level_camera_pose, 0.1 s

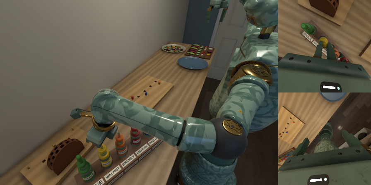R 496 191 1015, 0 100 0, 93 0 36, 110. L -152 444 289, -30 95 10, 32 0 95, 15. Base. Camera 653, -1 61 79, 100 2 0
R624548504500600500593500536110 L462611322470595510532500595015 B500500500

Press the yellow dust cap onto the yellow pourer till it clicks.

L462611322470595510532500595000
